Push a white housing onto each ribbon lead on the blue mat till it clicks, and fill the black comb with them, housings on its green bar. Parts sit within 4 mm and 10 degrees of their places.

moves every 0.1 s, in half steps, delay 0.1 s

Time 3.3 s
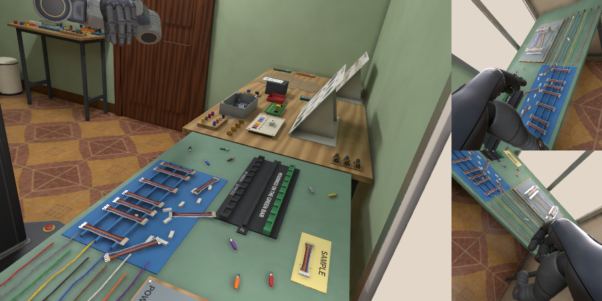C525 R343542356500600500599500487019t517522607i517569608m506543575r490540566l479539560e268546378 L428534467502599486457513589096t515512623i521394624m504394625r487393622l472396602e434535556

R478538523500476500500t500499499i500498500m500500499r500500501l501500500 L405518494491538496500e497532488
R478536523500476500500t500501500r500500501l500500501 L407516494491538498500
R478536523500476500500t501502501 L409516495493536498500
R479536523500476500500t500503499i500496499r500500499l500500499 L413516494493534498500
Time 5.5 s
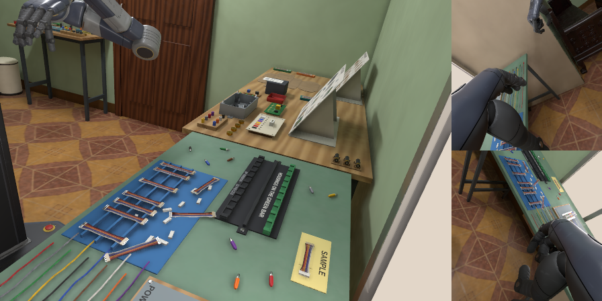C525 R334560366500600500596500526011t517529606i517566608m506543574r490540566l478539560e268563390 L384542463496597474517526595096t515512623i521394624m504394625r487393622l472396602e436546545

B529510521
B538512527
B545514531
B550516535
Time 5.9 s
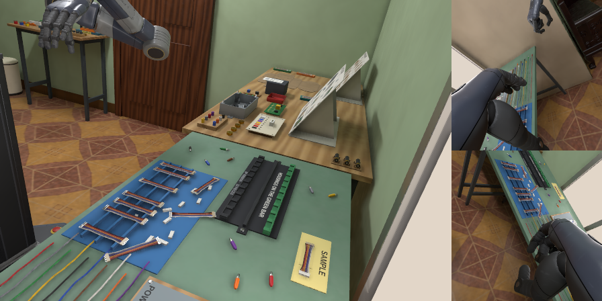C525 R361560364500600500594500534011t517529606i517566608m506543574r490540566l478539560e294563382 L403542464498597474509526596096t515512623i521394624m504394625r487393622l472396602e448546550

B554519539
B558520542
B560520543
B560520543
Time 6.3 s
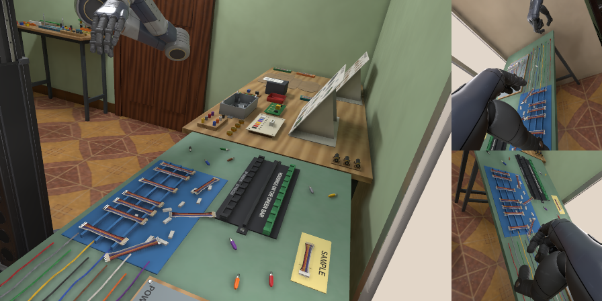C525 R397561364500600500590500544011t517529606i517566608m506543574r490540566l478539560e323563376 L428542469501597474498526597096t515512623i521394624m504394625r487393622l472396602e461546558

B558520542
B556519540
B552517538
B547515534
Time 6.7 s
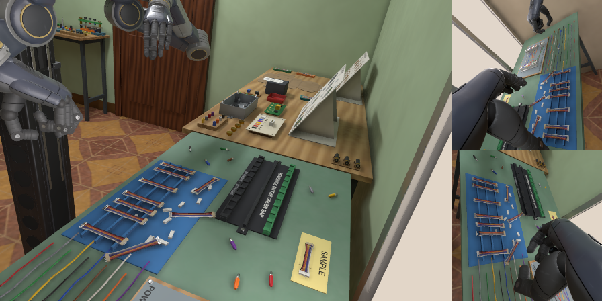C525 R439561370500600500583500555011t517529606i517566608m506543574r490540566l478539560e364562372 L456542477504597475486526596096t515512623i521394624m504394625r487393622l472396602e477546570

B541513529
B534511524
B526508518
B517505512
